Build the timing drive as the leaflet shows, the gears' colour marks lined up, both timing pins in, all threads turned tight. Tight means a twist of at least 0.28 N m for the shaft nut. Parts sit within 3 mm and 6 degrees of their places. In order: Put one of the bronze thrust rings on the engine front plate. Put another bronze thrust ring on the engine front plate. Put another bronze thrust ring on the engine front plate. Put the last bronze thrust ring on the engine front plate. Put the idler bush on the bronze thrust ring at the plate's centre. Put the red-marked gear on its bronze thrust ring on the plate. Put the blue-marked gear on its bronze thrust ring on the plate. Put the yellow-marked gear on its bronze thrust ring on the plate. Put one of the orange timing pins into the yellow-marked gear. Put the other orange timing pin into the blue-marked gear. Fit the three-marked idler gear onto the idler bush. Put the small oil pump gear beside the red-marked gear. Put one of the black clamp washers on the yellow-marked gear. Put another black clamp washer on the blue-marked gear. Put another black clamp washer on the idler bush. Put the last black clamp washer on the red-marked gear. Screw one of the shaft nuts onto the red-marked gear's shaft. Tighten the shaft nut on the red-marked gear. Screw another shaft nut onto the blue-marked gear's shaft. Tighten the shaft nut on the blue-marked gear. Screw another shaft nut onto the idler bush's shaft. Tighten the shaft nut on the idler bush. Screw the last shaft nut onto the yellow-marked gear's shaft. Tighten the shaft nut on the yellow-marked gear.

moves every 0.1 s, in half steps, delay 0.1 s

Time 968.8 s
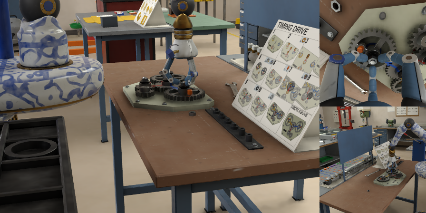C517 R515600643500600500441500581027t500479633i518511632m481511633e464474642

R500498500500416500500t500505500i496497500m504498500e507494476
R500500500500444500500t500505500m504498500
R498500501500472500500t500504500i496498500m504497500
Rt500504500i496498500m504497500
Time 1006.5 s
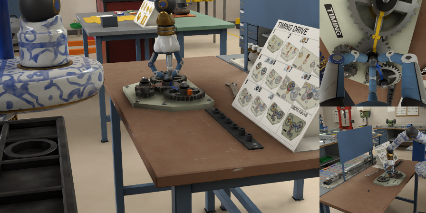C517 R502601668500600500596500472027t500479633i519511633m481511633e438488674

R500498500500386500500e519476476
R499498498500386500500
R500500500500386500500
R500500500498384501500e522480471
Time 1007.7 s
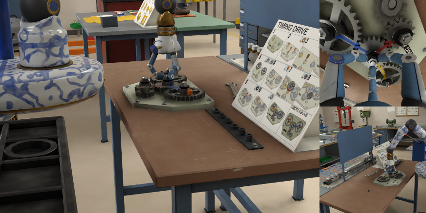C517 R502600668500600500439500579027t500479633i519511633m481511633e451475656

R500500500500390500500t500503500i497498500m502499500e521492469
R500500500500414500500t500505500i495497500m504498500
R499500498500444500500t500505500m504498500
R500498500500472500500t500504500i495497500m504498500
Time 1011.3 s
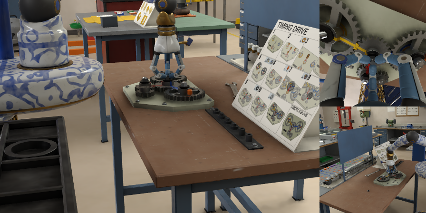C517 R502601668500600500496500400014t500485632i512507632m487508632e433496680

R498502501500526500500
R498502501500526500500
R498502501500526500500
R498502501501526502500
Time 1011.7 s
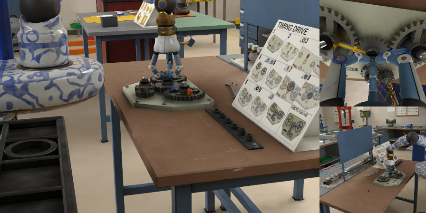C517 R502601668501600500478500402014t500485632i513507632m487508632e432498681

R498502501501526502500
R500502500500524500500
R500502500500520500500e496512506
R500502500500514500500
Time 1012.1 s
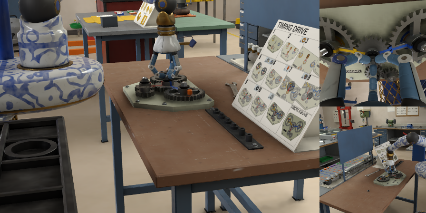C517 R502600668500600500463500407014t500485632i514506632m487509632e432499681

R500504500500510500500
R498504501500510500500
R500504500500510500500
R500504500501510502500t500513490i480492485m516488486
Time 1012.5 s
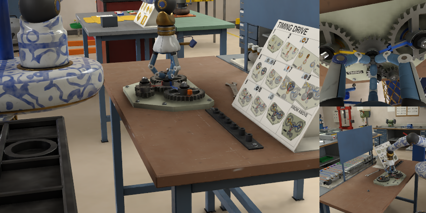C517 R502600668500600500456500410015t500485632i514506632m488510632e431500682

R500504500501510502500
R500504500500510500500
R500504500500510500500
R500504500500510500500i479493485m515486486
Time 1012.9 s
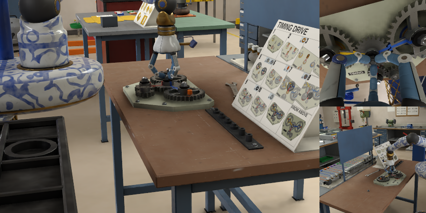C517 R502600668500600500451500413015t500485632i514506632m488510632e432500682

R500504500500510500500
R500504500500512500500
R500504500500518500500i478494485
R500504500500522500500
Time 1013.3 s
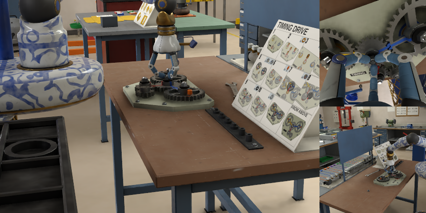C517 R502600668500600500445500416016t500485632i515505633m488511632e431500682

R500504500501520502500i478495484m514484485
R500504500501514502500
R498504501500510500500i477496484m514482485
R498504501500510500500
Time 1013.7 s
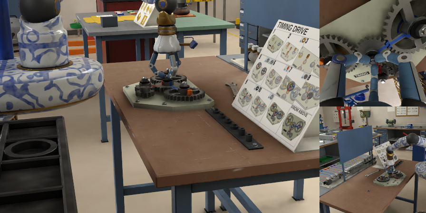C517 R502600668500600500436500423016t500485632i515505633m488512632e431501682

R498504501500510500500
R498504501500512500500i476498484m513481485
R498504501500518500500
R498504501500522500500e498512505
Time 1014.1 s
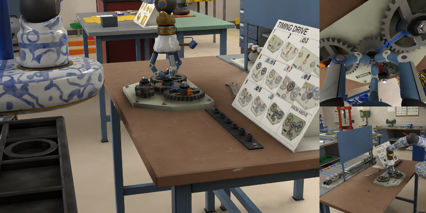C517 R502600668500600500431500427016t500485632i515504633m488512632e431501682

R498504501500516500500i475499483m512479484
hold
Ri475501484m512478484
hold
Rt500510493i480498487m511483487
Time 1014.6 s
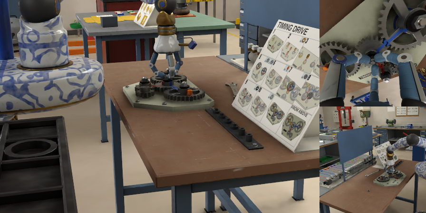C517 R502600668501600500426500433016t500485632i515504633m488513632e431502683

Rt500504498i493499497m504494497
R498502501t500499500i501500500m499500500
Ri501501500m499501500
Rt500498500i502502500m498501500
Rt500497500i502502500m497502500
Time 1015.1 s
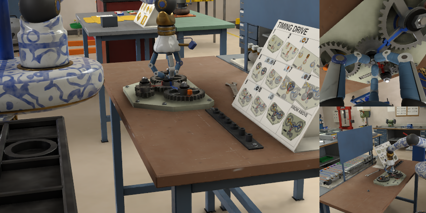C517 R502601668500600500425500434018t500484632i516504633m488513632e431502683

Rt500494500i506505500m494502500
R500498500500494500500t500494500i505506500m494500500
R500496500500484500500i503505500m495498501
R500494500500464500500t500498501i500503500
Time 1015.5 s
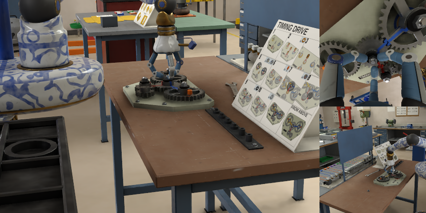C517 R502600668500600500427500431030t500477632i521509633m482514632e430502683

R500494500500444500500i499502500e504488494
R500494500500428500500m499499500
R500492500500418500500
R500492500500410500500e507478489
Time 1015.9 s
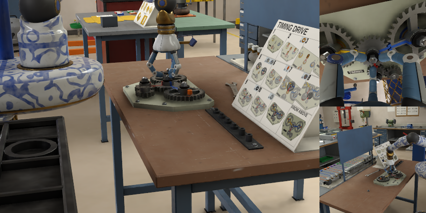C517 R502599668500600500463500407031t500476633i520512633m480512633e431499682

R499492498500404500500e507480489
R500492500500400500500e509474484
R499492498500396500500e512472481
R500492500500392500500e512470481
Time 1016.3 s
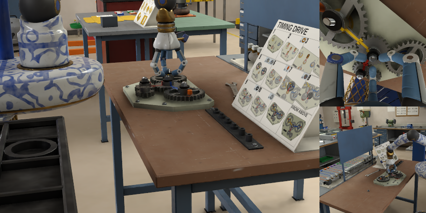C517 R502598668500600500532500405031t500476633i520512633m480512633e433494679

R500494500500392500500e514472480
R502496499500392500500
R500496500500396500500
R500494500500400500500
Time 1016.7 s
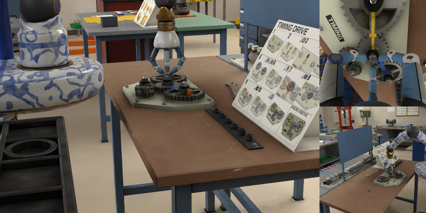C517 R502597668500600500590500456031t500476633i520512633m480512633e436487675

R499496498498404501500e512478481
R501498497498412501500
R500498500500420500500
R500498500500430500500e509484484
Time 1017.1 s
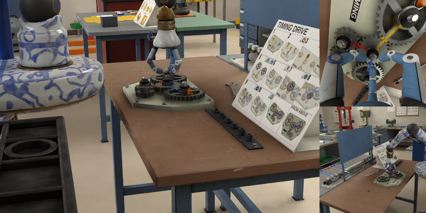C517 R502596668500600500598500522031t500476633i520512633m480512633e439482670

R500498500500442500500
R500498500500466500500
R500498500
hold
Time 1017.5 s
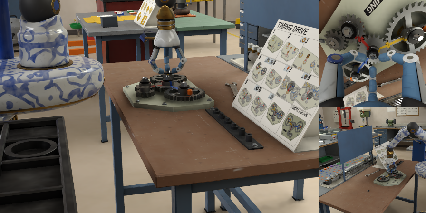C517 R502596668500600500584500554031t500476633i520512633m480512633e441479667

hold
hold
R500512500500530500500
R502524499500556500500
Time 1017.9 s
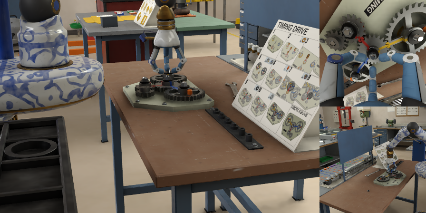C517 R502596668500600500586500552031t500476633i520512633m480512633e441479667

R503524501500548500500e501528521
R500520500500524500500t500503500i497498500m503498500e501520515
R500510500502508499500t500505500i495497500m504497500e502508506
Rt500505500m504497500e502502499
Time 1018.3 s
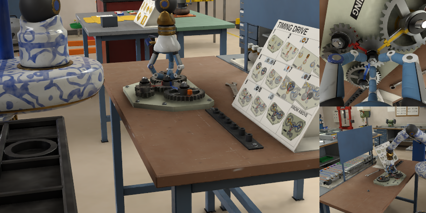C517 R502601668500600500597500525028t500478633i519511633m481511633e441484670

Rt500504500i495497500m505497500
R499500498500500500500t500504500i495497500m505498500
Rt500504500i495497500m505498500
R500500500t500499500i498499500m505497500
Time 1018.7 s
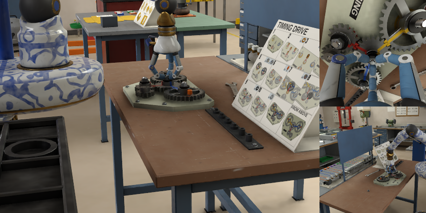C517 R502601668500600500597500525016t500483633i514508633m486508633e441484670

Rt500502498i495497497m504497497
Rt500508494i488493491m511493491
Rt500514490i482490484m517490484
Rt500510494i486492489m514493489
hold
Rt500511493i484491487m515491487
Rt500512492i482490485m517490485
Rt500513491i482489484m518490484
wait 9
R500500500500504500500
R500500500500510500500
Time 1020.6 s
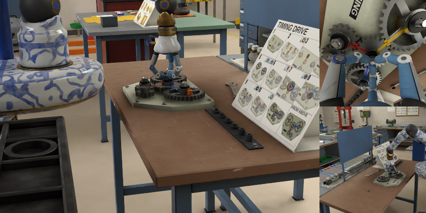C517 R502601668500600500597500525013t500484632i512507633m488507633e441484670

hold
Rt500511493i483490486m516490486
Rt500513492i481490484m517489484
hold
R500500500500502500500
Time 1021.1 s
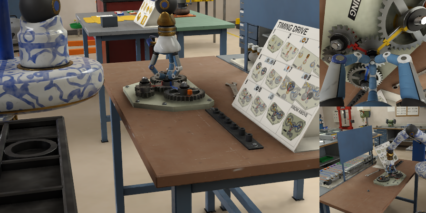C517 R502601668500600500598500521013t500484632i513507633m488507633e441485670

R500500500500506500500
R500500500500510500500
hold
hold
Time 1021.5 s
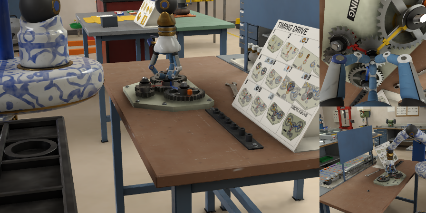C517 R502601668500600500598500517014t500484632i513506633m488507633e441485671

R500500500500508500500
R500500500500512500500
hold
hold
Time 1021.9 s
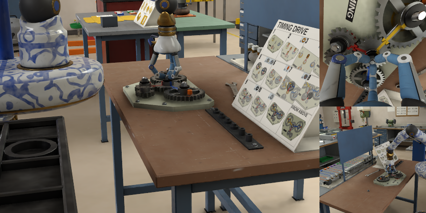C517 R502601668500600501599500513014t500484632i513506633m488508633e441485671

R498500501500508500500
R498500501500512500500
Ri480491482
hold
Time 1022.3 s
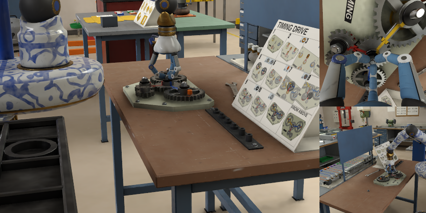C517 R502601668500600501600500508014t500484633i514506633m489508633e441485671

R501500502
hold
R501500502497504499500
R501500502497508499500i479491482m516487483
R501500502500512500500
hold
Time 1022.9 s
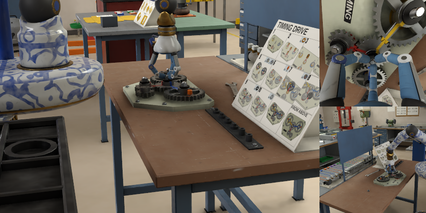C517 R502601668500600500600500507014t500484633i514506633m489508633e440485671

hold
R499500503500508500500
R499500503500512500500
Ri478492482m515486483
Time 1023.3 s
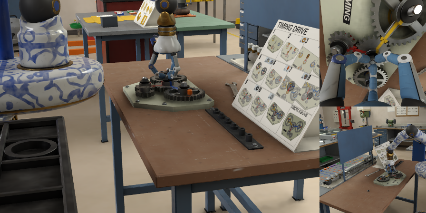C517 R502601668500600501600500502014t500484633i514506633m489508633e440485671

hold
hold
R500500500500500500500
hold
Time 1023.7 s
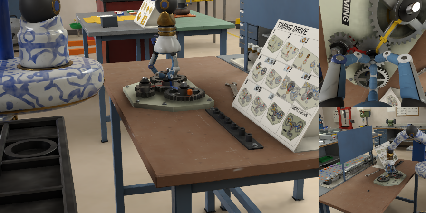C517 R502601668500600501600500500015t500484633i514506633m489508633e440486671

hold
Ri478493482m515485484
R500500500500500500500
hold
hold
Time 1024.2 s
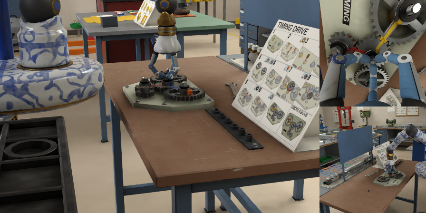C517 R502601668499600501600501501014t500484633i514506633m489508633e441485671

hold
R500500500500506500500t500509494i484494488m512490489
R499500503499508498500t500503498i495498497m503496497
Rt500499500i500501500m499500500
R499496503
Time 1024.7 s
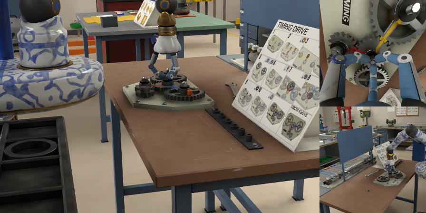C517 R502601668500600501600500500015t500484633i514506633m489508633e440485671

R500484500t500499500i501501500m499500500
R500470500t500498500i502501500m499501500
R500458500t500494500i506503500m495503500
R500454500t500494500i506504500m493503500
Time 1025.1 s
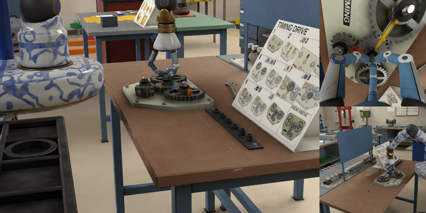C517 R502597668500600501600500498017t500482633i515507633m487509633e439484671

R499462498m494502500
R499474498
R500488500i501501500
hold
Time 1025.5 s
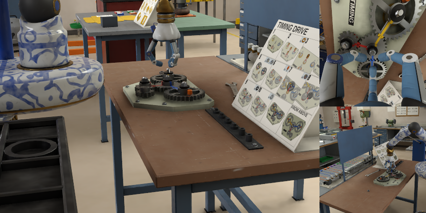C517 R502590668500600501600500498030t500477633i520511633m481512633e436479668

hold
hold
B500501500
B502507500
B506519500
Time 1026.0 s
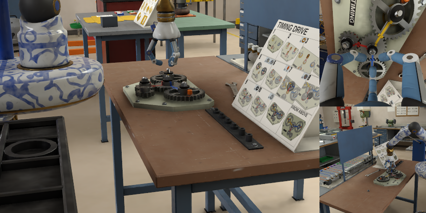C517 R502589668500600501600500498031t500476633i521511633m480512633e436479668

R501500502498500501500 B510532500
B512542500
R501500502 B513546500
B514547500
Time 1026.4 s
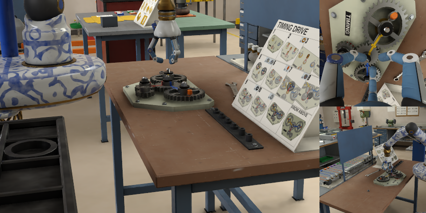C517 R503589680500600500600500498031t500476633i521511633m480512633e437479681

B513543500
B510535500
B506522500
hold
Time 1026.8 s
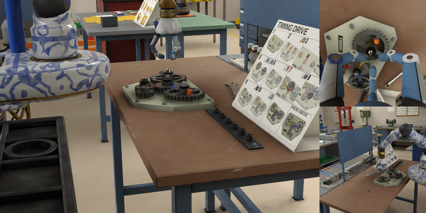C517 R504589699500600500600500498031t500476633i521511633m480512633e438479699

hold
hold
hold
hold
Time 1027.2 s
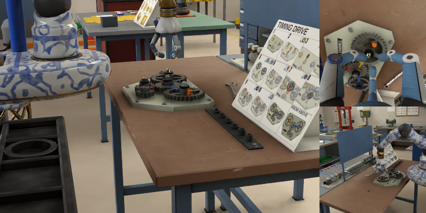C517 R504589701500600500600500498031t500476633i521511633m480512633e438479702

hold
hold
hold
R498504513500482500500
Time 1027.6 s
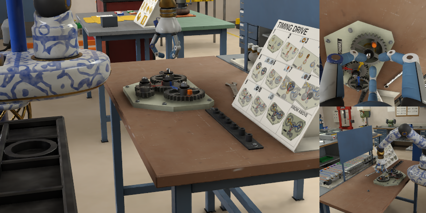C517 R504589701500600500600500498031t500476633i521511633m480512633e438479702

R496508531500464500500
R492516556500450500500
R489524578500440500500
R488530600500432500500e496532525
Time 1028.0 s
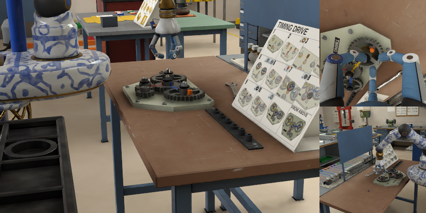C517 R504591707500600500598500520031t500476633i521511633m480512633e438480702

R487534613500428500500e498542530
R485536620502426499500e502544529
R484536618502424499500e507548527
R487534607502424499500e511548524
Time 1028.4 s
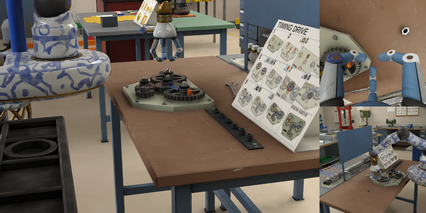C517 R501598730500600499575501566031t500476633i521511633m480512633e438488708

R490534591502424499500e515544518
R492532568502430499500e518540515
R493530553503436501500e516534509
R496522536503446501500
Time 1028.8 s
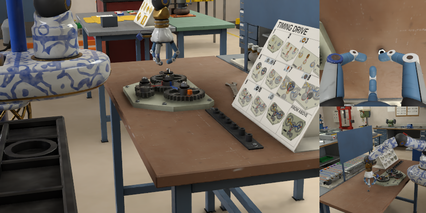C517 R498605749500600499530501595031t500476633i521511633m480512633e441498712

R499514522502456499500
R499506509502472499500
R499502503
hold
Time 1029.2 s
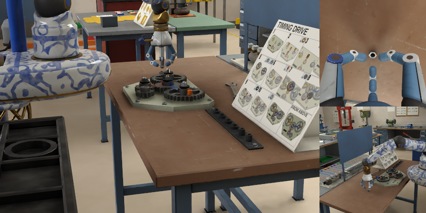C517 R498609755500600500499500600031t500476633i521511633m480512633e443502713

hold
hold
R500510500500502500500
R500524500500504500500
R500532500500506500500
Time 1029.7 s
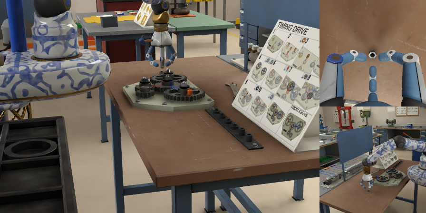C517 R498610755500600500498500600031t500476633i521511633m480512633e444502713

R498532501t500503500i497499500m503498500
R498524501t500506500i495498500m505497500
R500514500i495498500
R501508497t500504500i495497499m505497499
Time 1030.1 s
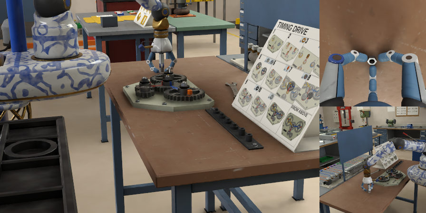C517 R497616755500600500501500600026t500479633i519510633m483510633e445506714

R499504498t500503500i495498500m504497500
Rt500503500i496498500m504497500
Rt500499499i499500499m501499499
R499504498t500502498i496498497m504498497
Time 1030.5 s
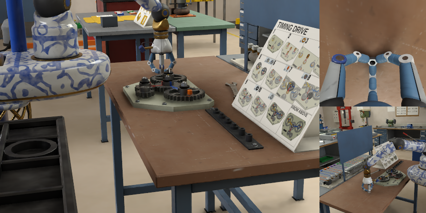C517 R498616755500600500501500600016t500483633i514508633m487508633e445507714

Rt500504497i493496495m507496495
Rt500506497i492496495m508496495
Rt500505497
R499500498
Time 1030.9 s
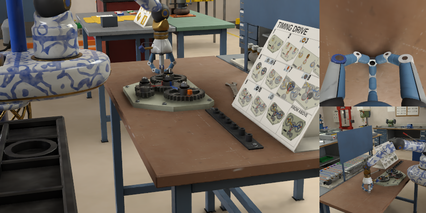C517 R498617755500600500501500600014t500484631i513507631m488507631e445507714

R499488498500498500500
R502472493500492500500t500504498i493496496
R502458470500484500500
R505452443500474500500e494438477
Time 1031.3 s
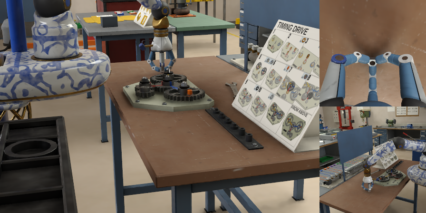C517 R498613753500600500497500600014t500484631i513507631m488507631e445504713

R508450414500466500500
R510450395498462501500
R510448384498460501500
R508448385498458501500
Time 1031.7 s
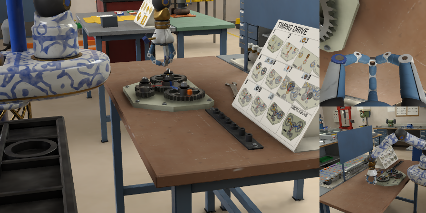C517 R499603735500600501473499596014t500484631i513507631m488507631e445489706

R509448387498456501500e508430433
R510452390498454501500
R510466401498456501500
R507482413498456501500
